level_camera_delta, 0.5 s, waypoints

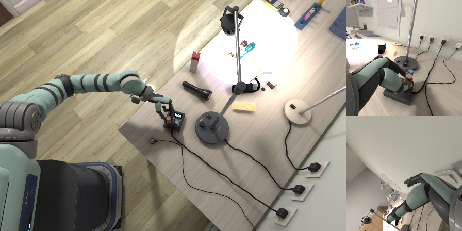R 7 463 -282, 20 -7 98, 98 4 -20, 81, tips 13 -10 103, 18 89 104, 3 90 105. L -12 823 256, 26 62 -74, -95 1 -32, 5, tips 13 -28 104, 14 -53 105, 5 -38 53. Camera 1546, 1 95 31, 100 -1 0

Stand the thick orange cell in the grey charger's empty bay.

R500500500500500500500 L499513499501500498495t501488496i502513496m500500500
